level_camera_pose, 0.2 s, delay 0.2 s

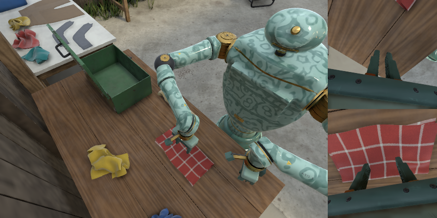R 74 800 367, -1 100 0, -69 -1 72, 58. L 292 740 215, -2 100 -4, 44 5 89, 14. Base. Camera 863, -2 81 59, 100 2 0
R519700342499600500431499572058 L573685304498600496544505589014 B500500500

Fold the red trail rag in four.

R519710340499600500440500580058 L576684298501600500537500593014
